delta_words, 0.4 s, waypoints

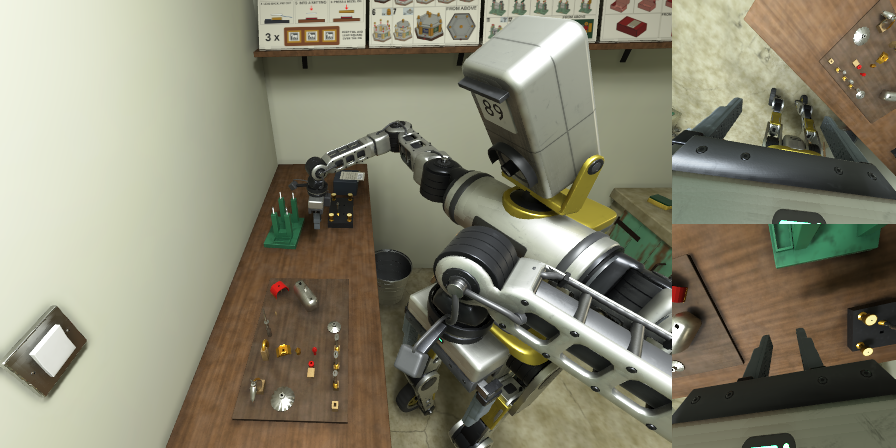R -82 671 894, -5 100 0, 6 1 100, 34. L 129 430 221, 0 100 0, -47 0 88, 110. Base. Camera 809, -2 61 80, 100 3 0

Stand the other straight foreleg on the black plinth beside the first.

R left 8 near 145 tipleft 2 L right 0 B500500500
